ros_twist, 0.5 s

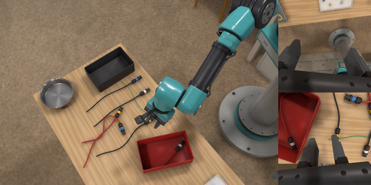R 817 83 126, 29 8 -95, 48 -87 8, 30. L 573 463 318, 0 0 -100, 0 -100 0, 94. Camera 943 425 1084, -10 -44 -89, -95 31 -5

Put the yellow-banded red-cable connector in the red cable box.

right_twist: {linear: {x: 0.126, y: -0.201, z: -0.021}, angular: {x: 0.27, y: -0.30, z: 0.34}}
right_gripper: {position: 0.030}
left_twist: {linear: {x: 0.000, y: 0.000, z: 0.000}, angular: {x: 0.00, y: 0.00, z: 0.00}}
left_gripper: {position: 0.094}
